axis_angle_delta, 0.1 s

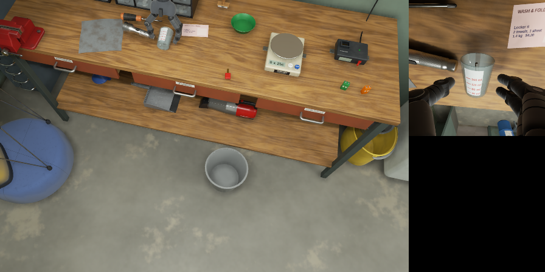R 965 -256 917, -18 -20 -96, 75 -67 0, 90, tips 0 -59 176, 15 53 178, -15 54 178. Camera 555 -1221 2062, 24 35 -91, 85 -53 2

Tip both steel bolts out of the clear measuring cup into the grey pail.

position: -0.1 0.0 -1.4; rotation: 0.09 -0.93 0.34 0.3; gripper: 8.2; thumb: 0.0 0.4 0.0; index: 0.0 -0.5 0.0; middle: 0.0 -0.5 0.0
